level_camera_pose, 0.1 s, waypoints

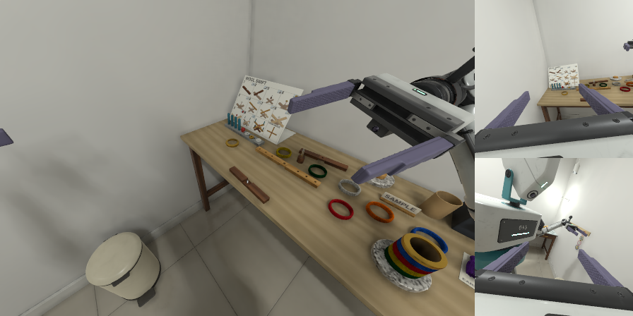R 121 111 190, -93 11 -34, -36 -21 91, 128. L -432 129 248, 55 11 83, 83 5 -55, 128. Base. Head 4 39. Camera 500, 0 63 77, 100 0 0
R530528297407511466464479591128 L392532312555511583583505445128 B500500500 E500500

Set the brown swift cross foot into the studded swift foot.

R530528298407511466464479591128 B602510608
